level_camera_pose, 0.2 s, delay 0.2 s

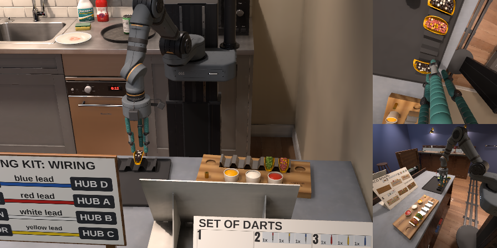R -197 958 1599, 0 100 -1, -83 0 56, 37. Base. Camera 1917, -1 48 88, 100 3 0
R451740650500600499417500556037 B500500500

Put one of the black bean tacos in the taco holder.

R473735648501600500418500558035
